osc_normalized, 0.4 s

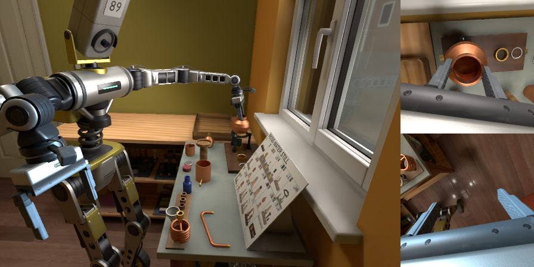R 324 -400 263, 20 0 -98, 0 -100 0, 110. L 505 572 218, 26 0 -97, 2 -100 0, 56. Base. Camera 695 -657 579, -31 88 -36, 94 34 2

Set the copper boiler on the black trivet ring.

[0.000, 0.000, 0.000, 0.000, 0.000, 0.000, -1.00, -0.002, -0.001, -0.022, 0.000, 0.001, 0.006, 0.16, 0.000, 0.000, 0.000]
